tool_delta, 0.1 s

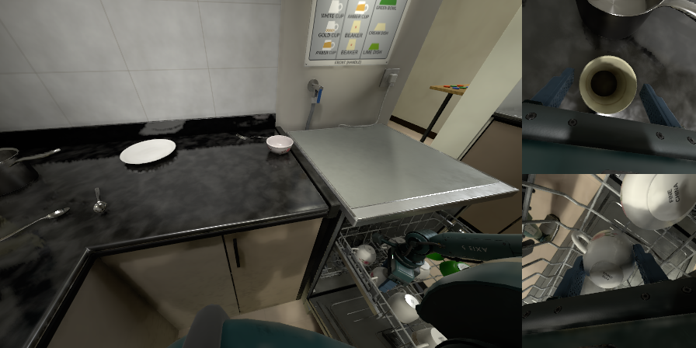R 419 642 262, -13 99 -4, 54 11 84, 67. L -724 271 282, -22 87 43, 89 0 45, 96. Base. Head -14 37. Camera 1225, 0 60 80, 100 0 0

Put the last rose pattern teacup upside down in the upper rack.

R499501506500500500494 L501501507500500500500 B500500500 E501500
